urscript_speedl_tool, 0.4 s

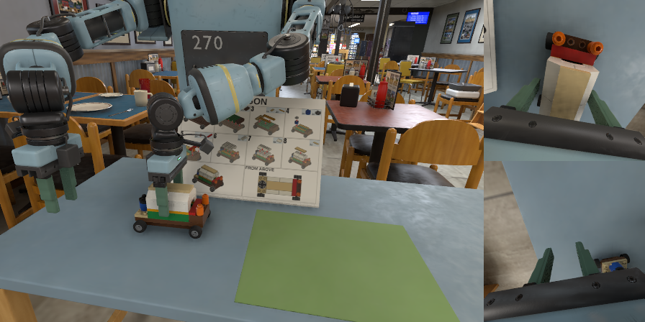R -345 288 493, -1 100 -1, 13 1 99, 40. L -155 337 582, 0 100 -1, -13 -1 -99, 82. Base. Camera 401, 1 37 93, 100 -2 0

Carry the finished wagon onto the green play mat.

speedl(in_tool([0.000, 0.000, 0.000, 0.00, 0.00, 0.00]), a=5) # right
rq_move(163) # right
speedl(in_tool([0.000, 0.000, 0.042, 0.00, 0.00, 0.00]), a=5) # left
rq_move(64) # left
set_base([0.000, 0.000, 0.000])
